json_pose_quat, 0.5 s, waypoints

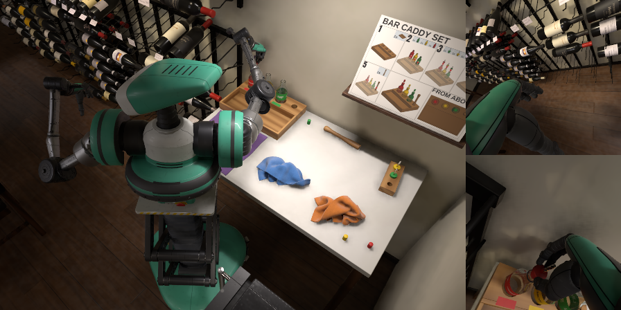R 728 -293 199, 4 -1 -100, 69 -72 3, 19, tips 14 30 124, 23 64 125, 4 64 125, -10 43 56, -22 42 51. L 384 456 202, 0 0 -100, -100 0 0, 96, tips 15 12 123, 21 -106 124, 4 -106 125, -13 -107 122, -28 -104 102. Base. Camera -704 -238 1169, 64 3 -77, 3 -100 -1
{"right": {"position": [0.728, -0.293, 0.199], "rotation": [0.010, 0.927, 0.373, 0.015], "gripper": 0.019, "thumb": [0.014, 0.030, 0.124], "index": [0.023, 0.064, 0.125], "middle": [0.004, 0.064, 0.125], "ring": [-0.010, 0.043, 0.056], "little": [-0.022, 0.042, 0.051]}, "left": {"position": [0.384, 0.456, 0.202], "rotation": [0.001, 0.707, -0.707, 0.000], "gripper": 0.096, "thumb": [0.015, 0.012, 0.123], "index": [0.021, -0.106, 0.124], "middle": [0.004, -0.106, 0.125], "ring": [-0.013, -0.107, 0.122], "little": [-0.028, -0.104, 0.102]}, "base": [0.000, 0.000, 0.000]}

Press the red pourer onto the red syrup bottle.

{"right": {"position": [0.728, -0.292, 0.192], "gripper": 0.004, "thumb": [0.019, 0.066, 0.108], "index": [0.020, 0.042, 0.116], "middle": [0.005, 0.045, 0.115], "little": [-0.022, 0.041, 0.051]}, "left": {"position": [0.384, 0.456, 0.203]}}
